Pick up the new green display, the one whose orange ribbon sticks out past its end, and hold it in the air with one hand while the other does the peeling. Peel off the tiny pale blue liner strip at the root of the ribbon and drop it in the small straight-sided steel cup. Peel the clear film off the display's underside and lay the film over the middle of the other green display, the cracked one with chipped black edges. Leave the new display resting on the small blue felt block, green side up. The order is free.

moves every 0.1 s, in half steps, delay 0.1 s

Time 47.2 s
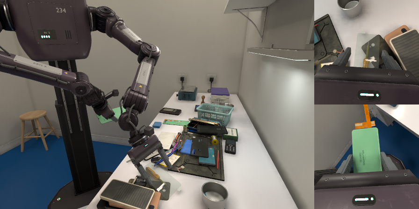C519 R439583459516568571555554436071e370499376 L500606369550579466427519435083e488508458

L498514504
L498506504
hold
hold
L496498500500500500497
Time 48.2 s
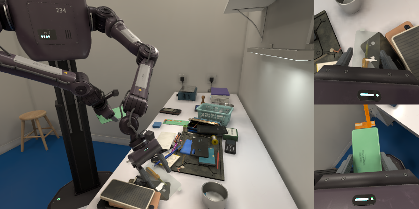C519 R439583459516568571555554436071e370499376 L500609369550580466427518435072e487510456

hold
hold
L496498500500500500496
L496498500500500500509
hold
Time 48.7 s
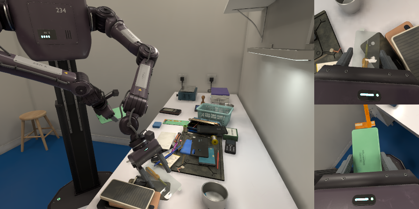C519 R439583459516568571555554436071e370499376 L500609369550580466427518435072e487510456

L498498502
hold
hold
hold
hold
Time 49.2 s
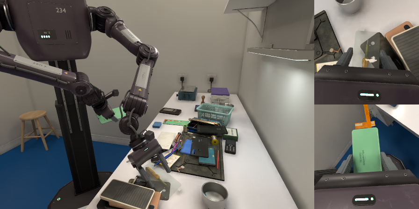C519 R439583459516568571555554436071e370499376 L500609369550580466427518435072e487510456

L498484502498500500500
L498470502496500500500
L500462500492498502500
L498462500488496505500
L498460500486496507500
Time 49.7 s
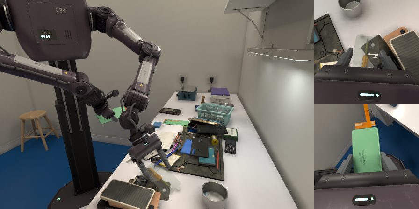C519 R439583459516568571555554436071e370499376 L500603369549579463427514433072e490508459

L498460500484498507500
L498464500484498507500
L498468502486496505500
L498480502492498502500
L498492500
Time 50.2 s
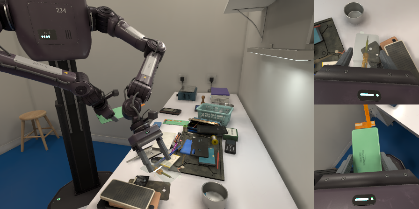C519 R439583459516568571555554436071e370499376 L500594369546576455429501430072e495504467

hold
hold
hold
hold
hold
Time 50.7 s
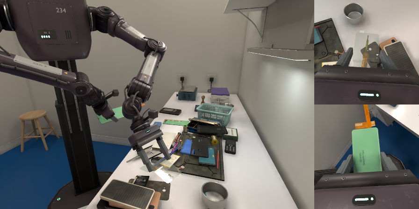C519 R439583459516568571555554436071e370499376 L500594369545576454429501430072e496504467

hold
hold
hold
L492504506506502498500
L489510511512502495500
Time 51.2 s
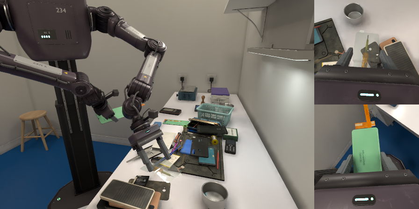C519 R439583459516568571555554436071e370499376 L500594369546577455428501430072e496504467

L487514511514502493500
L486514509514504493500
L487514511514504493500
L489514511514502495500
L494518504510502495500
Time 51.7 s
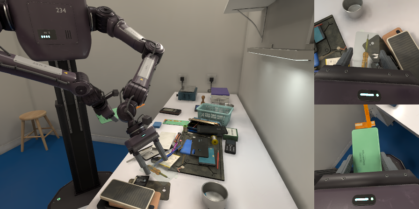C519 R439583459516568571555554436071e370499376 L497598372549579463427514433072e493506464

L500522498506500498500
L504522496
L506518492
L506516492
L506516492
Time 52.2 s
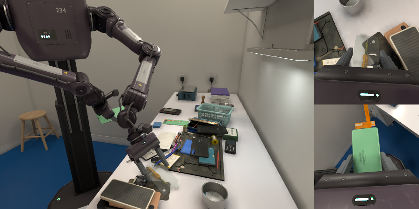C519 R439583459516568571555554436071e370499376 L498604371550580467427518434072e490508460

L506516494
L504514494500502500511
L500508496
L500500500
hold
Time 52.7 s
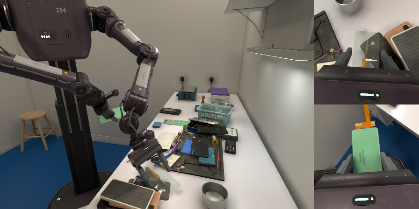C519 R439583459516568571555554436071e370499376 L499608369549580466426518435083e487509457

hold
hold
L498468504
L499440512500498500500
L504430528498492506503
L507434544499486516500e535480546
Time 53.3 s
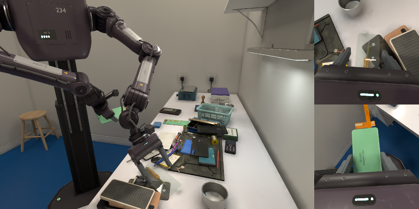C519 R439583459516568571555554436071e370499376 L500602370549580466427518434083e490507460

L509452556499482522500
L512470561499478526500
L512480567500478530500
L512480565500478530500
L510482566500476530500
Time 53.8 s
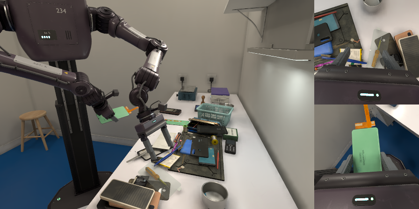C519 R439583459516568571555554436071e370499376 L503590385536589472437502423086e498503475

L510482566500476530500
L510480566500476530500
L510478564500476528500
L508480564500476528500
L504480562500478530500
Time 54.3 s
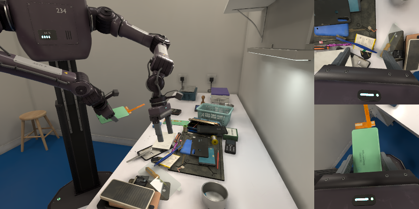C519 R439583459516568571555554436071e370499375 L506585403516596478458486410086e502497490

L500480562502478528500
L496480562504476528500
L489480561506474528500
L485482561507474526500
L479484557509474525500
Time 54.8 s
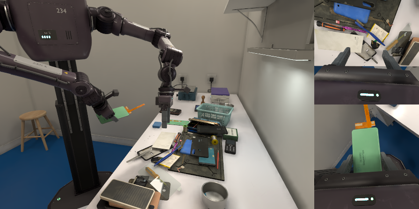C519 R439583459516568571555554436071e370499375 L506580420494598481485480403086e504488503

L473486556511476525500
L469486554511476523500
L465486554513474523503
L459488554515474523500
L453488551515476523500
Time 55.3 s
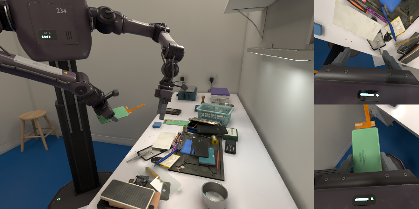C519 R439583459516568571555554436071e370499375 L499577435475596487513490401086e504480511

L451488549517476523500
L449490549517476521500
L449490547517476521500
L447490547519476521500
L447490547519476521500
